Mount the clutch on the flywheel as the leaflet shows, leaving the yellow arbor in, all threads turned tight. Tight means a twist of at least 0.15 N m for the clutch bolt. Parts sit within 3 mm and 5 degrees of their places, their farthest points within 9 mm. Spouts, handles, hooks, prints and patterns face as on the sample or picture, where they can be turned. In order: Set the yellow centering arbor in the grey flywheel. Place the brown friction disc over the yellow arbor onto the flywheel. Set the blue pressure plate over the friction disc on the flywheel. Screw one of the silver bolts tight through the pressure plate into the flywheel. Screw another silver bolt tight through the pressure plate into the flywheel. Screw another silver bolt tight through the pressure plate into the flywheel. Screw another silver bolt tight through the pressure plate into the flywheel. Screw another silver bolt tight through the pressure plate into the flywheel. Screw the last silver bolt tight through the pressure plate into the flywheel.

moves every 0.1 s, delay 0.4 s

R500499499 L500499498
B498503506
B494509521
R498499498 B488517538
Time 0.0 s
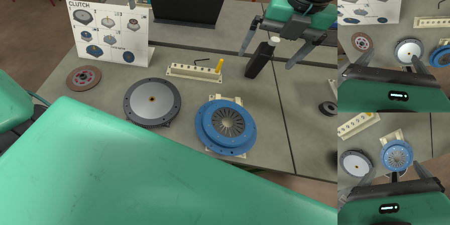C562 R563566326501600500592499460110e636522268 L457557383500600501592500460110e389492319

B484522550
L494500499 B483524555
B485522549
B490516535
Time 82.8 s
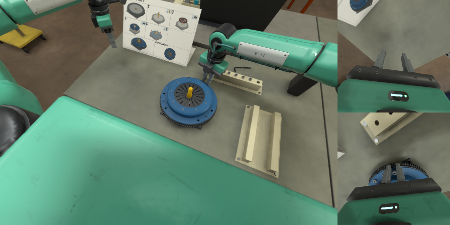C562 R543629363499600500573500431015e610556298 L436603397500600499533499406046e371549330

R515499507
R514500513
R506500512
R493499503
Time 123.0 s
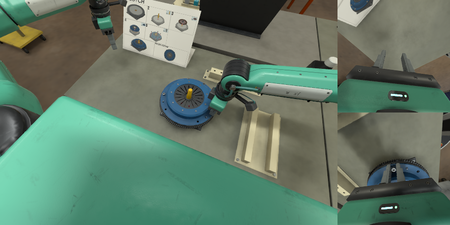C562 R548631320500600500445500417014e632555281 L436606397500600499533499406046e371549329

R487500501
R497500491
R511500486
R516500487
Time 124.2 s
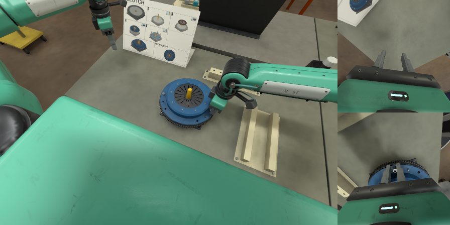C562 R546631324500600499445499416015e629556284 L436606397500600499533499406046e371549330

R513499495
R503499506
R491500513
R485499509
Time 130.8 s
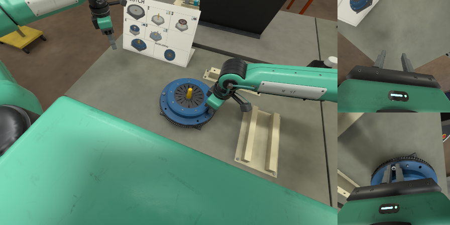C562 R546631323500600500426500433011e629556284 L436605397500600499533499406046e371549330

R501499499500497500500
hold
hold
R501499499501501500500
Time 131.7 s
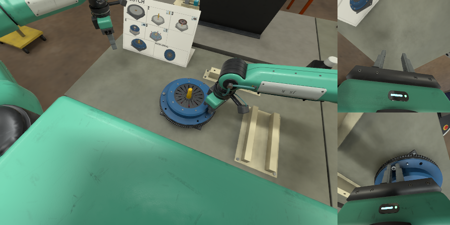C562 R546631323500600500422500438011e629556283 L436605397500600499533499406046e371549330

R501499499500500500506
hold
hold
R500498499
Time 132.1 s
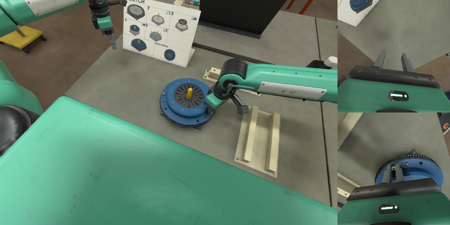C562 R546631323500600500421500439012e629556283 L436605397500600499533499406046e371549330

R500494499
R501489499
R502484500
R506485505
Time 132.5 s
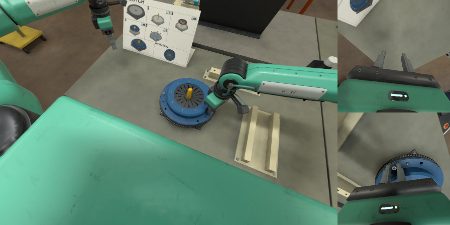C562 R546631323500600500421500439017e629556283 L436605397500600499533499406046e371549330

R513492512500501500500
R521498520
R528499527e506497495
R532499532501501500500
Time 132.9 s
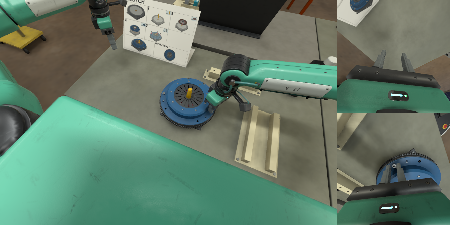C562 R546626324500600500421500439017e630553283 L436605397500600499533499406046e371549330

R535499535
R535499535500501500500
R535499535500501500500
R536500536501501500508
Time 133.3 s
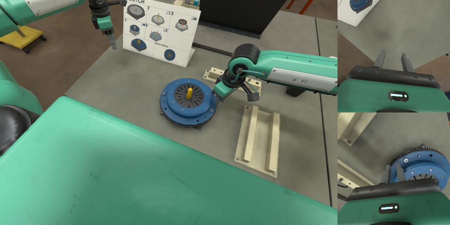C562 R556625334500600500420500440017e632552280 L436605397500600499533499406046e371549330

R536500536
R534499535501501500500
R532499533501501499500
R528500528501501499500
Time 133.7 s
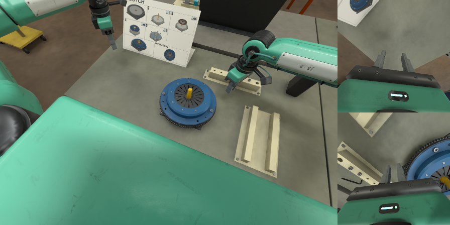C562 R571625350500600499419499441017e633553280 L436605397500600499533499406046e371549330

R521501520
R514507512
R507514506
R502517501
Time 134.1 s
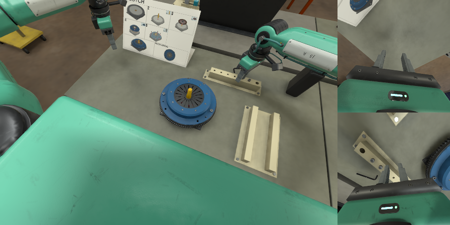C562 R586625366500600500418499442025e629555283 L436605397500600499533499406046e371549330

R501514499e497505502
R501509499
hold
R500500499
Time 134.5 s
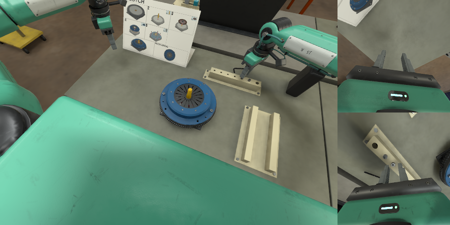C562 R591630371500600500418499442025e628558285 L436605397500600499533499406046e371549330

hold
hold
hold
R501500498
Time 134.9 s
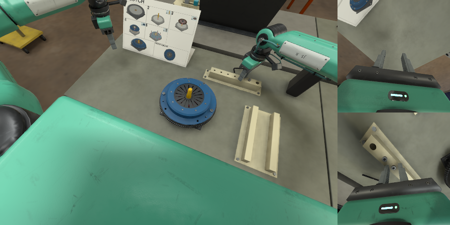C562 R591633371500600500418500442025e627558285 L436605397500600499533499406046e371549329

hold
R501500498
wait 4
R501500499500500500484
hold
hold
R500500498
R500499498
R500496498500500500497
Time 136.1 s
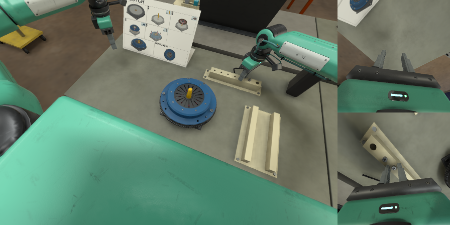C562 R591633371500600500418500442012e627558285 L436605397500600499533499406046e371549330

R500488499
R500477499
R500469499
R500467498
R499472497
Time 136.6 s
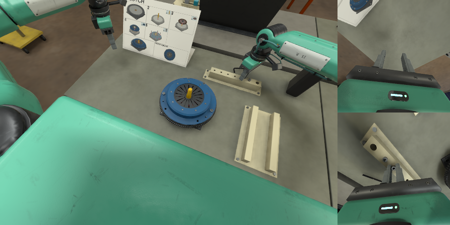C562 R591631371500600500418500442012e627557285 L436605397500600499533499406046e371549329

R496481494
R489490489
R482496481500501501500
R475499474
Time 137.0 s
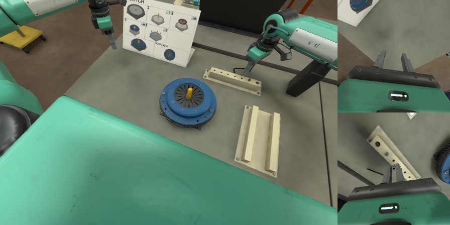C562 R591618370500600500418500442012e629551284 L436605397500600499533499406046e371549330

R469499468500501500500
R464499465499501500500
R464499464
R464499463500501500500e500497500
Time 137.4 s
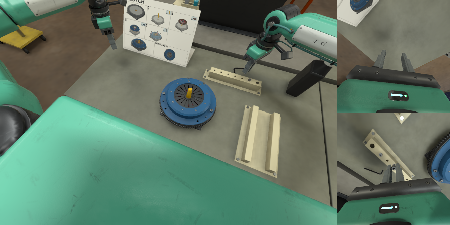C562 R583616363500600501418500443012e631550281 L436605397500600499533499406046e371549329

R464499463500502500500e499495501
R463499463e495497505
R463500464499501501500e493500507
R463499464
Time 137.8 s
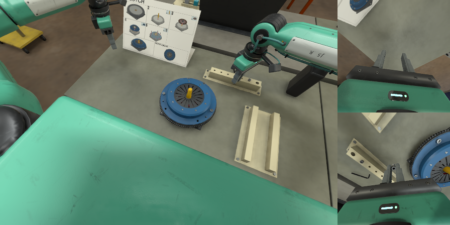C562 R568616348500600500417501444012e633549280 L436605397500600499533499406046e371549330

R464499464
R465499464500501500500
R465500464
R468499467499501500500
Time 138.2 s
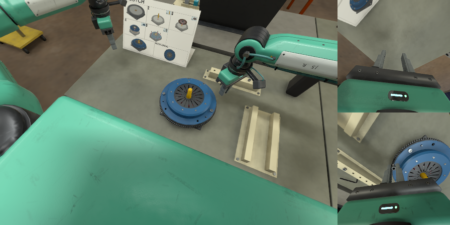C562 R551616332500600500416500446012e630547282 L436605397500600499533499406046e371549330

R473499472
R481502480
R489506488500501501500
R495512493
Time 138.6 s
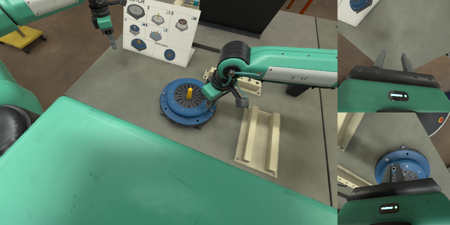C562 R536616318500600500415501447012e624547288 L436605397500600499533499406046e371549330

R498518496e496509503
R500518498
R500512499
R501506499
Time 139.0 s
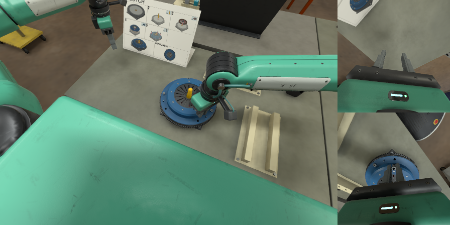C562 R530619312500600500415500448012e621549291 L436605397500600499533499406046e372549330

R501502499
hold
hold
hold
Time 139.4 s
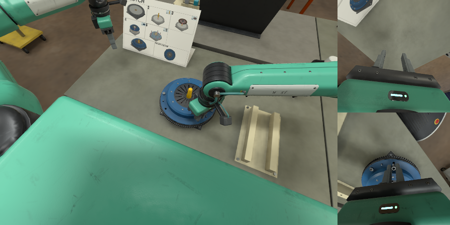C562 R530625311500600500415500448012e620552291 L436605397500600499533499406046e371549330

hold
R500500499
R500501499
R500502498
R500502498
R501504498
R501506499
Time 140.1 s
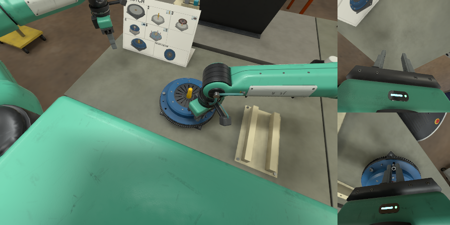C562 R530625312500600500415500448012e620552291 L436605397500600499533499406046e371549330

R500507499500503500500
R500506499500508500500
R501504499500514500500
R501501499500518500500
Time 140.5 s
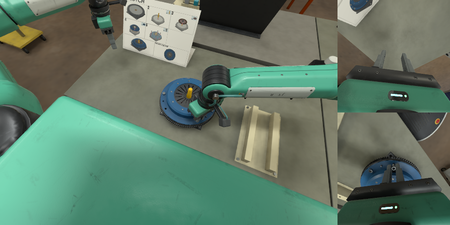C562 R530627312500600500415500448012e620554291 L436605397500600499533499406046e371549330

R500500499500514500500
R500499499500507500500
hold
R501499499500501500500
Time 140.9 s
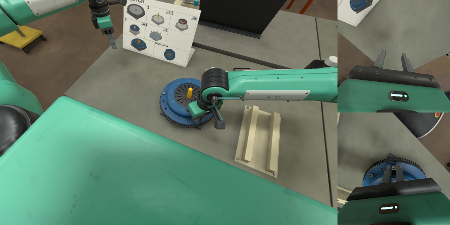C562 R530630312500600500406500465012e620556291 L436605397500600499533499406046e371549330

hold
hold
R500499499500500500503
hold
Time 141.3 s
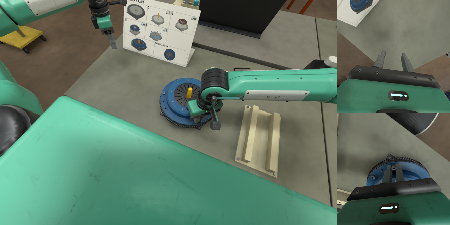C562 R530630312500600500404500472012e620556291 L436605397500600499533499406046e371549330

R499500498
R495500497
R496500492
R500500485
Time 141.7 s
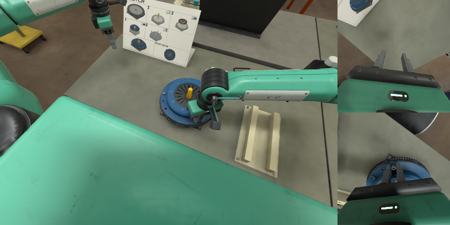C562 R530629312500600500404500472015e620556291 L436605397500600499533499406046e371549330

R504500483
R507499490
R507499503
R503500516
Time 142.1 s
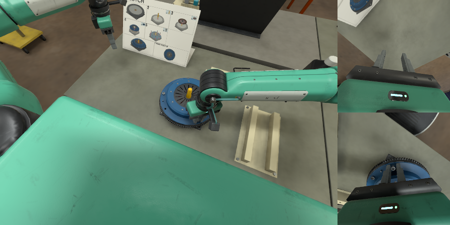C562 R529630309500600501404501472016e620556291 L436605397500600499533499406046e371549329

R496500515500500500500e493496506
R491500510e489496509
R493500496
R500500483
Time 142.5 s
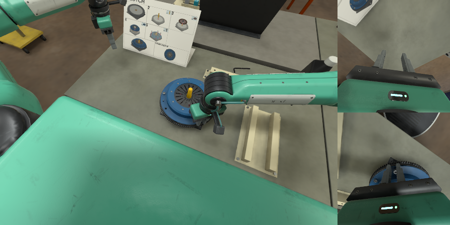C562 R531630310499600499404499471017e622557291 L436605397500600499533499406046e372549330

R505499480
R508499488
R507499502
R502500516
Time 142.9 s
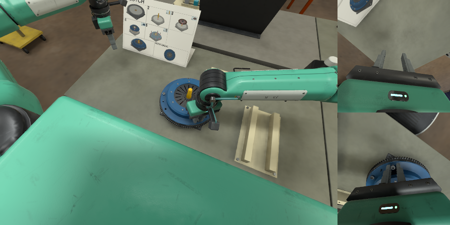C562 R529630310500600500404500472016e619556291 L436605397500600499533499406046e371549329

R495500516
R490500511
R493500496
R500499483
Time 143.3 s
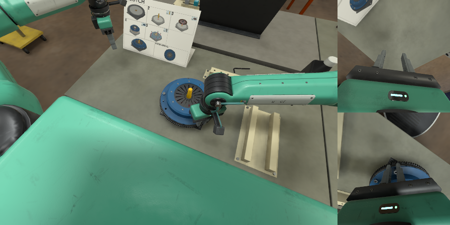C562 R531630310499600499404499471017e622556291 L436605397500600499533499406046e371549330

R505499480
R508499487
R507499502
R502500516
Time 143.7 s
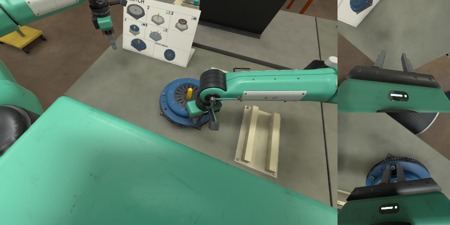C562 R529631310500600500404500472016e619557291 L436605397500600499533499406046e371549329

R495500516
R490500511
R493500496
R500499482
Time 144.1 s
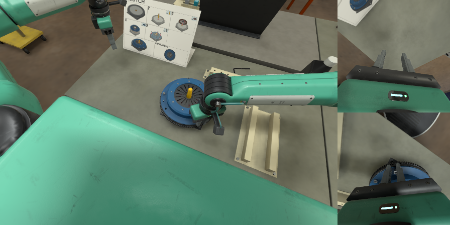C562 R531631310499600499404499471016e622557291 L436605397500600499533499406046e372549330

R505499479
R508499488e510496493
R507499502e505497496
R502499516e499499501
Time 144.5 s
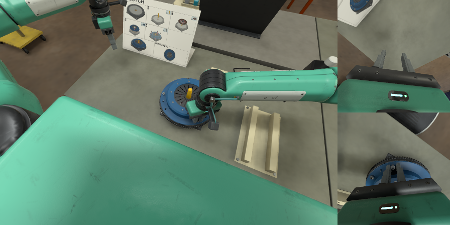C562 R529631309500600500404500472016e619557291 L436605397500600499533499406046e371549329

R495500516
R490500511
R493500495
R500499482
